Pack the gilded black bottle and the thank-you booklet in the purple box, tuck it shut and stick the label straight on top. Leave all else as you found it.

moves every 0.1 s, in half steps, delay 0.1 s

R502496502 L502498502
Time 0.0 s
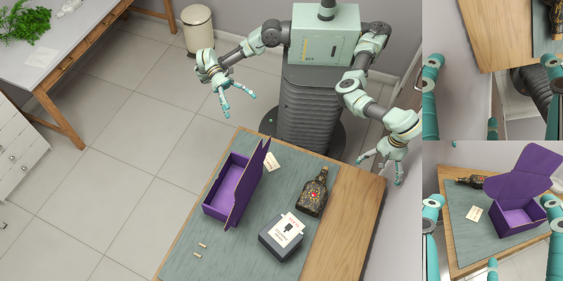C557 R496772467547537420412515455142t500418647i571541647m429541647e462809552 L624784400500600500401500517142t500582647i571459647m429459647e602754460

R502494502 L502494502
R502486502e500488498 L502486502e504490497
R502474502e500476500 L503474504e504476497
R503458504e502462500 L503460504e502462498
R503446504e500450498 L503448504e504450497
R503436504e497442494 L502436502e506442497
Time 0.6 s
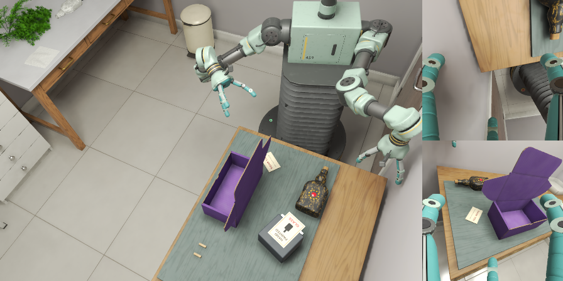C557 R496767467547537420412515455142t500418647i571541647m429541647e462803552 L624780400500600500401500517142t500582647i571459647m429459647e602748460

R502436502e495440495 L502436502e506440497
R502440502e497444496 L502442502e506444497
R504446501e500448498 L502448502e504450497
R502446502e500450498 L503448504e504450497
R502448502e502452498 L503448504e504452497
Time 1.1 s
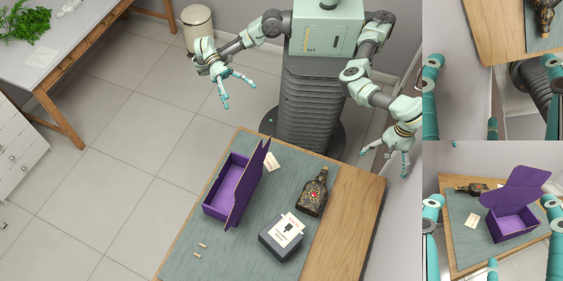C557 R496754467547537420412515455142t500418647i571541647m429541647e462790551 L624767400500600500402500517142t500582647i571459647m429459647e602736460

R502448502e502450500 L503448504e504450497
R502444502e500446498 L502444502e504446497
R503446504e500448500 L502446502e504448497
R503446504e500450498 L502446502e504450497
R503448504e502452498 L503448504e504452497
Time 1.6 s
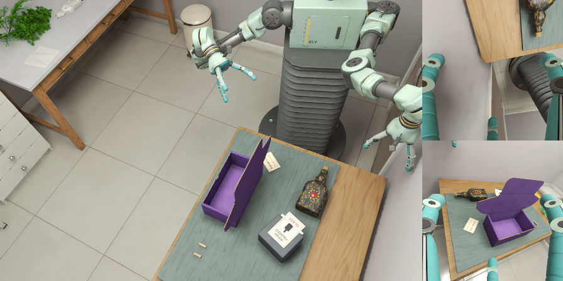C557 R496743467547537420412515455142t500418647i571541647m429541647e461779552 L624756400500600500401500517142t500582647i571459647m429459647e602725460

R504448501e502450498 L503448504e504452497
R504448501e502450500 L503448504e504450497
R504446501e502448500 L502448502e504450497
R502444502e502446500 L502444502e506446497
R502444502e502448500 L504448501e504448497
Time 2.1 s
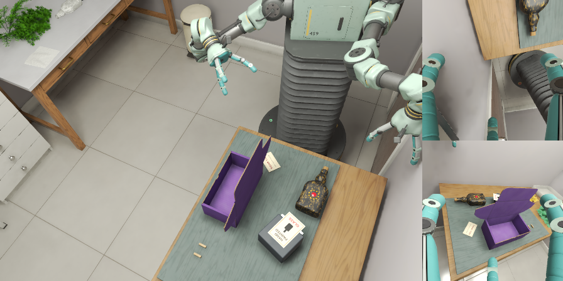C557 R496732467547537420412515455142t500418647i571541647m429541647e462768552 L623745400500600500402500517142t500582647i571459647m429459647e602714460

R502454502e507456503 L505456503e504456497
R503468504e506470501 L503470504
hold
hold
R502496502
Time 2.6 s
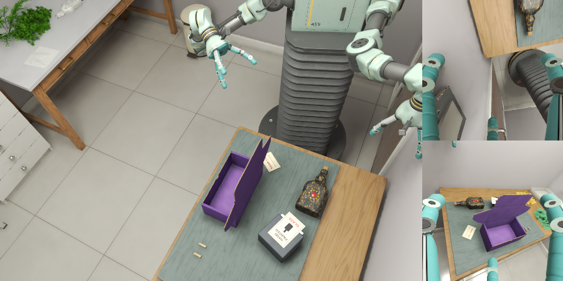C557 R496725467547536420412515455142t500418647i571541647m429541647e463762552 L624738400500600500401500517142t500582647i571459647m429459647e602707460

hold
hold
hold
B500499499
B502493490
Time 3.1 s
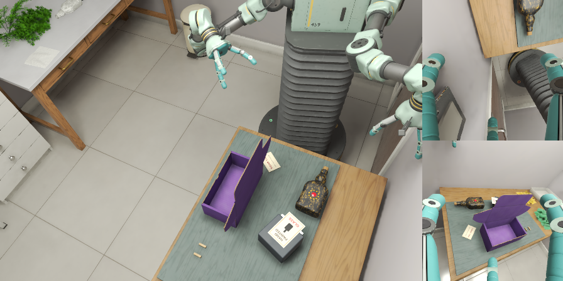C557 R496725467547537420412515455142t500418647i571541647m429541647e462762552 L623738400500600500402500517142t500582647i571459647m429459647e602707460

B506482474
B511469455
B514458441
B515452432
B515451431
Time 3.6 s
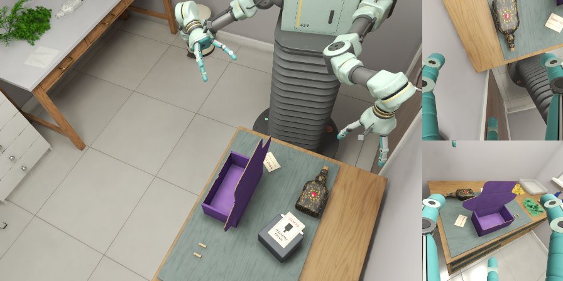C557 R467725480534537413406515469142t500418647i571541647m429541647e447762571 L583738395500600501405500532142t500582647i571459647m429459647e570707459

B514455437
B511464449
B507476466
L521498498 B503490485
hold
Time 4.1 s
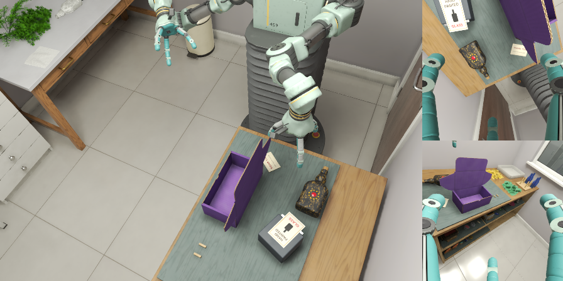C557 R439725501520536409402515484142t500418647i571541647m429541647e434762591 L540737399501600500411501546142t500582647i571459647m429459647e539707462

hold
hold
hold
hold
hold
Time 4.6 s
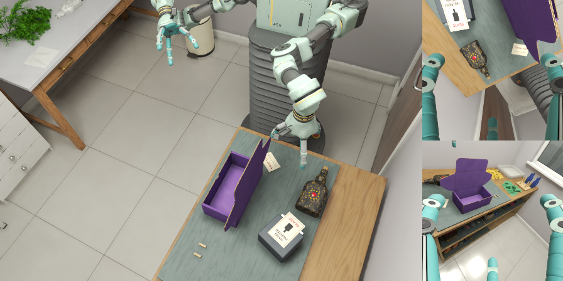C557 R440725500520537409402515484142t500418647i571541647m429541647e435762591 L542738398500600500411500546142t500582647i571459647m429459647e540707462

hold
hold
hold
hold
hold
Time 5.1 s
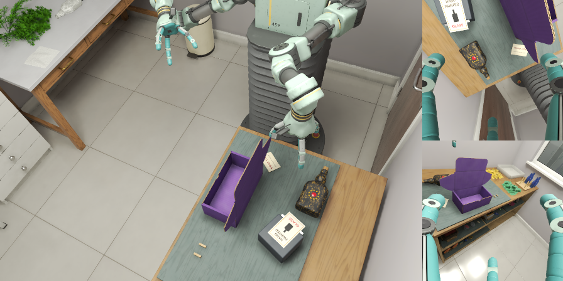C557 R441725500520537409402515484142t500418647i571541647m429541647e434762591 L543738398500600500411500546142t500582647i571459647m429459647e540707462

hold
L503496501
L505492497497500499500
L507488492493500499500
L508480485490502498500
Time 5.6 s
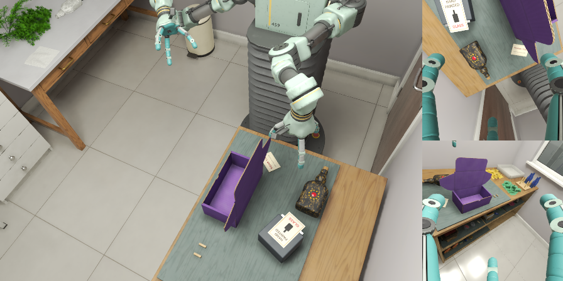C557 R440725500521537409402515484142t500418647i571541647m429541647e434762591 L542737397501600499411501546142t500582647i571459647m429459647e540707462

L508474480487502498500
L507466474483502498500
L506462472480504497500
L507456467478504496500
L507450462474506493500
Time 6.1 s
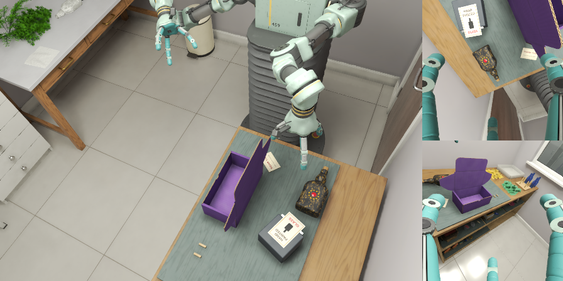C557 R440725500521537409402515484142t500418647i571541647m429541647e434762591 L543731392503599488412508547142t500582647i571459647m429459647e541707460

L507442458471506493500
L506438456468508490500
L506434456467508488500
L505430454463510486500
L502426456464512483500
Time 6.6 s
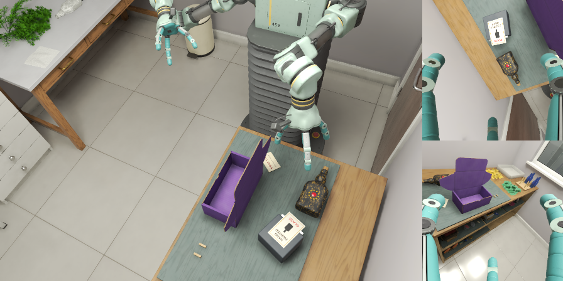C557 R440725500521537409402515484142t500418647i571541647m429541647e434762591 L544717380509593464417527548142t500582647i571459647m429459647e545706457

L501424454462514479500
L497422456461516478500
L495422455459516474500e525500478
L489424458460518471500e525500478
L488428459462518466500e529502478
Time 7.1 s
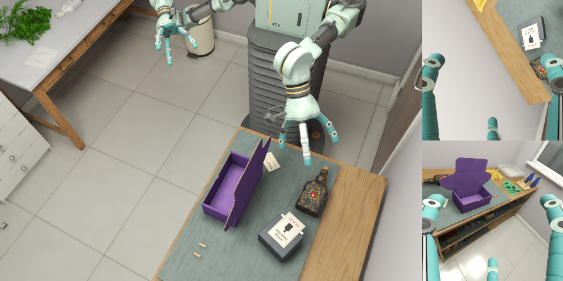C557 R440725500521537409402515484142t500418647i571541647m429541647e434762591 L543702371518578440428552546142t500582647i571459647m429459647e548705454

L484434461463520463500e525500478
L480438463463520461500e526502480
L476444463464522458500e526504480
L474452464467522454500e526502480
L472462465469522451500e526504480
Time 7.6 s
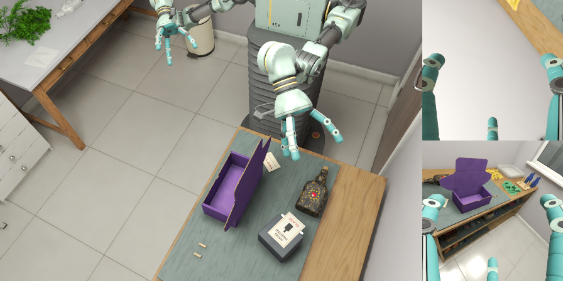C557 R440725500521537409402515484142t500418647i571541647m429541647e434762591 L537686360527549417457583535142t500582647i571459647m429459647e554706449

L474470464473520449500e526500482
L474480464475520448500e526504482
L475492461477518447500e526506484
L478502462479518443500e524512485
L481512460483516441500e527508486
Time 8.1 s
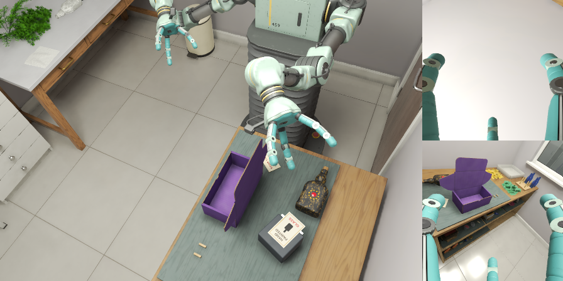C557 R440725500521537409402515484142t500418647i571541647m429541647e434762591 L531682351528521406499598521142t500582647i571459647m429459647e560707445

L486518460484516440500e527508483
L491528457487514441500e529510487
L498534458490514442500e526512484
L503540458493512443500e523512488
L510546459493510445500e523514488
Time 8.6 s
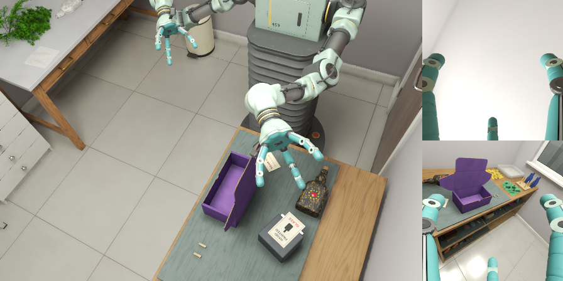C557 R440725500521537409402515484142t500418647i571541647m429541647e434762591 L528688341523500403544589510142t500582647i571459647m429459647e567710442

Re500500500 L516550458494510446500e526510489
L522550459498508449500e524508490
L526550459499508451500e525510491
Re499500498 L531550464500506453500e520510492
L533550464501506454500e520512492
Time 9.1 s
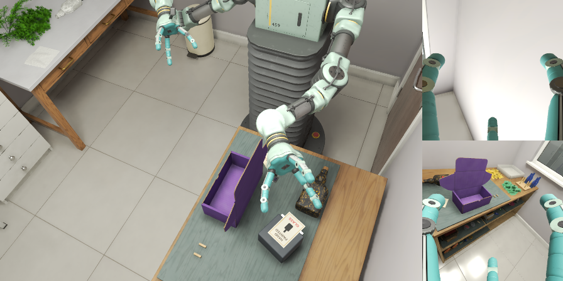C557 R440725500521537409402515484142t500418647i571541647m429541647e434762591 L531699332515490402575566505142t500582647i571459647m429459647e573713439

L537548467503504458500e517510493
L539544471502504461500e516510492
L539542475502502465500e513510495
L538538478501502468500e512508496
L535532481503502471500
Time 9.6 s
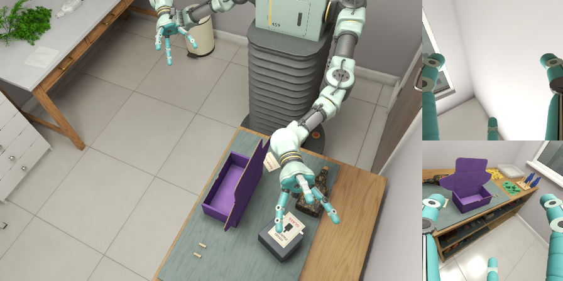C557 R440725500521537409402515484142t500418647i571541647m429541647e434762592 L537708325510488401590543503142t500582647i571459647m429459647e578715437

L533526485503502476500
L530520489503500480500
L527518490502500483500
L521514493501500486500
L514510497
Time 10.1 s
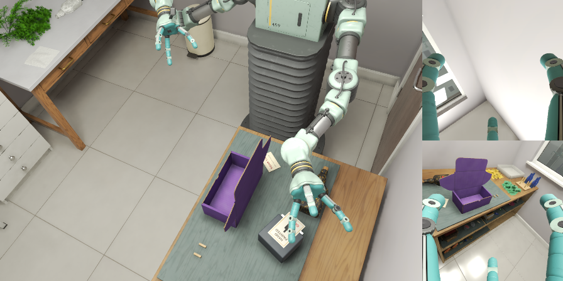C557 R440725500521537409402515484142t500418647i571541647m429541647e434762591 L543715321507488401596526503142t500582647i571459647m429459647e582717436

L512506501500500496500
hold
L505498506
hold
hold
hold
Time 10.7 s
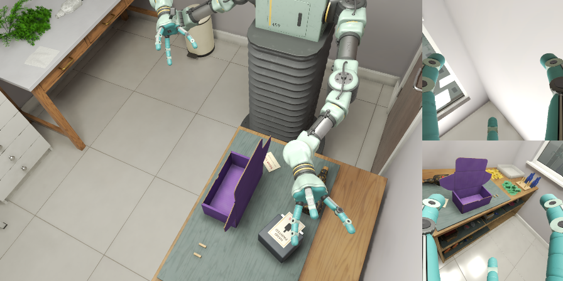C557 R440725500521537409402515484142t500418647i571541647m429541647e434762591 L544716320507488401597524503142t500582647i571459647m429459647e583717436

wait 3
L500496504501502497500
L495494503500506491500
L488492502499510485500
L483492502496514480500
L477490503496518475500e499504498
L471490504494522467500e504510498
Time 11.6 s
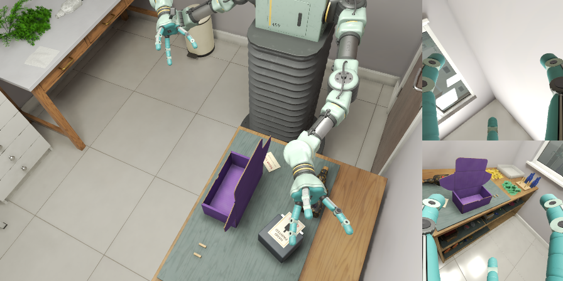C557 R440725500521537409402515484142t500418647i571541647m429541647e434762591 L541715320499486401599515497142t500582647i571459647m429459647e583716435

L464490505493524461500e502512499
L460494510491526453500e505512497
L455494513488528447500e504510498
L452496516485530442500e506508499
L452502521483532437500e508512498
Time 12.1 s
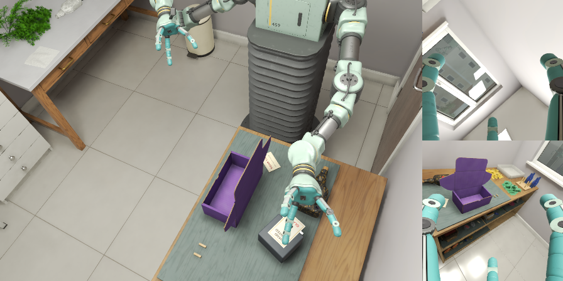C557 R440725500520537409402515484142t500418647i571541647m429541647e434762592 L531713320476484404596482479142t500582647i571459647m429459647e586718435

L455510526480532432500e515510499
L459516529478534428500e516512501
L465522532475534423500e517512498
L473530535474534421500e518512495
L481540537472532417500e523512497
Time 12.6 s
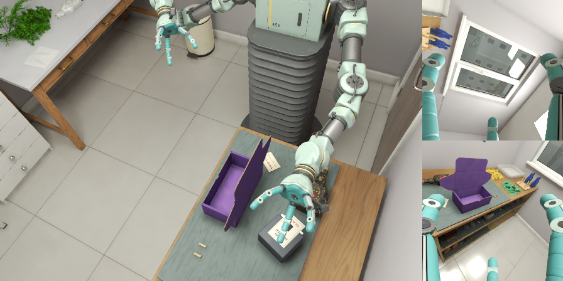C557 R440725500521537409402515484142t500418647i571541647m429541647e434762592 L519717325447491416565432466142t500582647i571459647m429459647e590720434

L491550539471532416500e526512498
L502556538470532414500e524514499
L516560535471532416500e524512499
L529564530474530416500e520512499
L544568527475530418500e520514499
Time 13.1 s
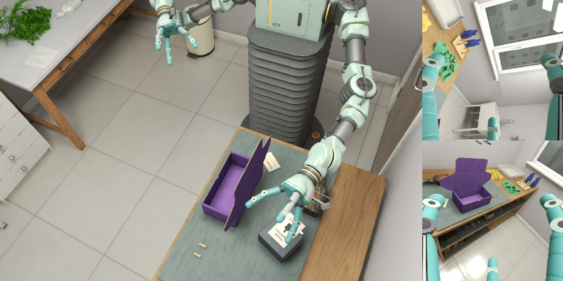C557 R440725500521537409402515484142t500418647i571541647m429541647e434762592 L518730332430515430504403476142t500582647i571459647m429459647e597722433

L552568525478528419500e517512498
L562568519480526423500e519508501
L569564516482524428500e515504499
L573558514485522433500e513506500
L576552512490520438500e506506499
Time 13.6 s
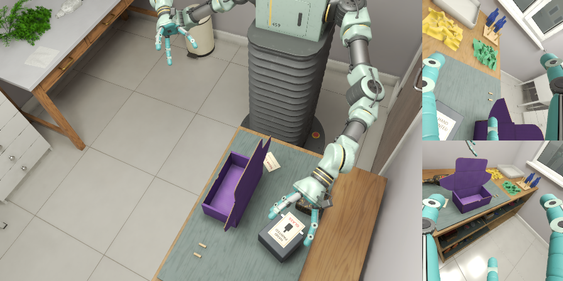C557 R440725500521537409402515484142t500418647i571541647m429541647e434762591 L529746335434545440446416496142t500582647i571459647m429459647e603725433

L576546512493518443500e507504501
L574540511496516450500e505502502
L569532511497514456500e504502500
L561526509498510462500e500502500
L554522508499508469500
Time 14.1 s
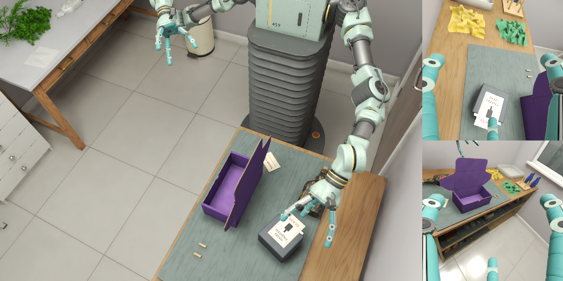C557 R440725500520537409402515484142t500418647i571541647m429541647e434762591 L545756337449566444418443509142t500582647i571459647m429459647e607726433

L544516506500506475500
L535510506501504484500e496498497
L523504506499502489500e493502499
L512500505500502496500e489504501
L505498504e489498501
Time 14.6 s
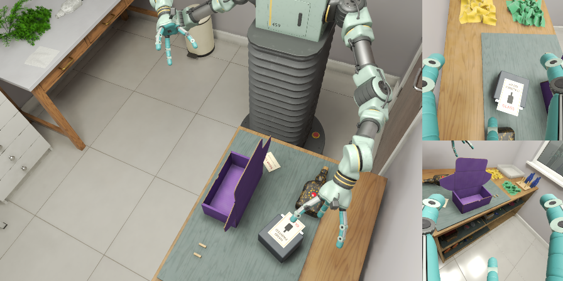C557 R440725500521537409402515484142t500418647i571541647m429541647e434762591 L553760338457572446411456512142t500582647i571459647m429459647e608726433

hold
hold
hold
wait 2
L503496505
L504496507
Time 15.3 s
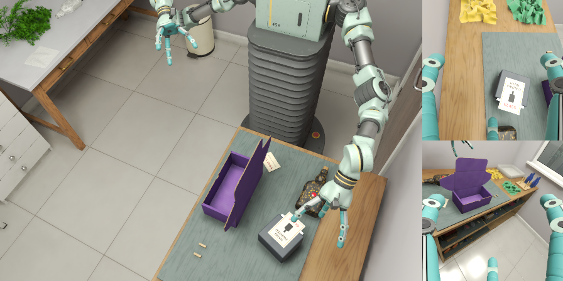C557 R440725500520537409402515484142t500418647i571541647m429541647e434762591 L553760338457573446411457513142t500582647i571459647m429459647e608726433

hold
L505496506
hold
hold
hold
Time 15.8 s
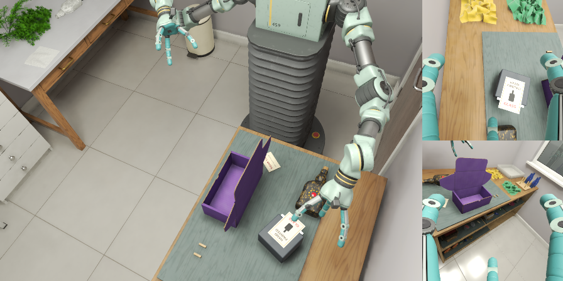C557 R441725500521537409402515484142t500418647i571541647m429541647e434762591 L554760338457573446411457513142t500582647i571459647m429459647e609727433

L501506515503500496500
L504518529506502490500
L507538553511506483500
L512552570516508475500
L516564586520510469500
L520570594523512467500
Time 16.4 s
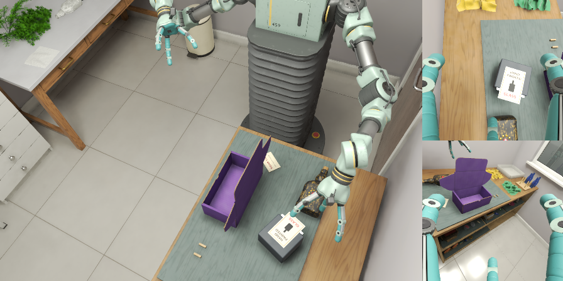C557 R440725500521537409402515484142t500418647i571541647m429541647e434762591 L555767347464581453407466513142t500582647i571459647m429459647e615730434

L524570598523512467500
L528570596526512468500
L531570597526514468500
L533574593526514468500
L534576591527514470500
